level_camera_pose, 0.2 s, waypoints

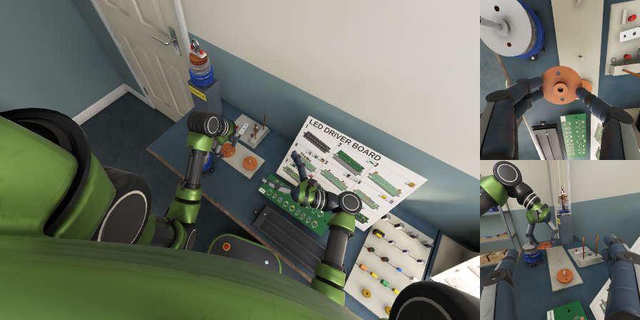R 140 627 296, -62 0 78, 78 0 62, 126, tips 0 -75 146, 12 74 147, -12 74 147. L -53 701 415, 0 100 0, 78 0 63, 49, tips 0 33 145, 12 -34 147, -12 -33 147. Camera 848, 0 89 46, 100 0 0
R535657324438500578578500562126t500500500i500500500m500500500 L487675354500600500578500563049t500500500i500500500m500500500

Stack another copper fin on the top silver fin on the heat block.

L470669354500600500578500563034t500493499i500506499m500506499
